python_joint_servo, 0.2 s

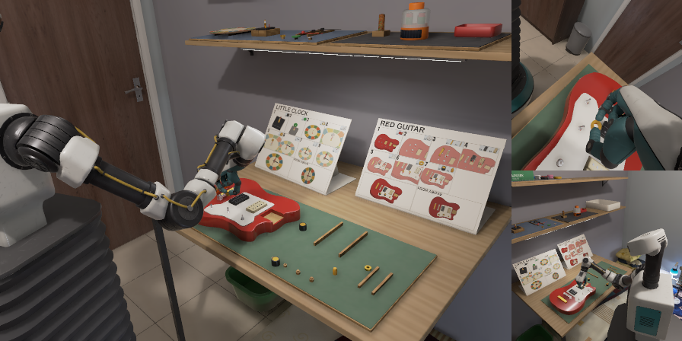R joints 33 31 88 68 -108 -62, 497 -303 905, -5 -2 -100, 22 98 -3, 5, tips 18 32 106, 18 60 108, 7 45 63, -10 43 56, -22 41 51. Torso joints 348. Base. Camera -480 -915 1504, 81 42 -41, 43 -90 -8
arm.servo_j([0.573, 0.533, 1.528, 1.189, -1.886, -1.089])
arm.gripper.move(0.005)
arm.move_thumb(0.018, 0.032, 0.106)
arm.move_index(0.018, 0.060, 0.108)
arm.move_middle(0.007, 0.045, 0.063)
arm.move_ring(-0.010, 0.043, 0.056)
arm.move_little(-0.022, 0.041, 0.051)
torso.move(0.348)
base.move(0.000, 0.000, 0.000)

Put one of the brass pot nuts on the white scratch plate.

arm.servo_j([0.552, 0.494, 1.471, 1.158, -1.846, -1.224])
arm.gripper.move(0.000)
arm.move_thumb(0.018, 0.036, 0.104)
arm.move_index(0.019, 0.054, 0.105)
arm.move_little(-0.021, 0.041, 0.051)
